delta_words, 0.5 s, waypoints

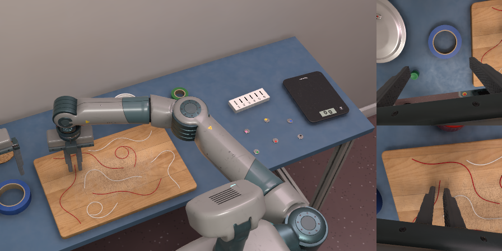R -255 1419 984, 0 100 0, 98 0 21, 17. L -442 1293 847, 0 100 0, 90 0 44, 128. Camera 1463, 5 77 63, 100 -7 0

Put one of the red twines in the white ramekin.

R down 19 near 1 L right 0 tipaway 0
